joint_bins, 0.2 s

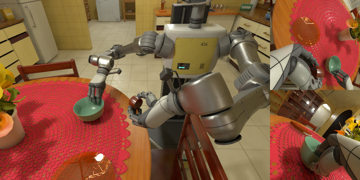R joints -52 41 53 136 -117 43 -173, 311 -520 50, 43 -10 -90, 87 -21 44, 0, tips 17 41 133, 24 58 135, 6 56 135, -11 60 131. L joints 91 3 -52 39 -65 82 -124, 542 -300 241, -83 -47 -30, -51 44 73, 34, tips 14 -24 134, 25 -74 136, 7 -76 135, -11 -69 131. Torso joints 543. Camera 909 -280 564, -80 -5 -59, -5 100 -2

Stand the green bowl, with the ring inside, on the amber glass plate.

125 135 137 129 138 131 129 1 128 127 129 128 128 128 128 128 128 128 128 128 133 129 124 130 120 124 111 47 128 128 128 128 128 128 128 128 128 128 128 128 128
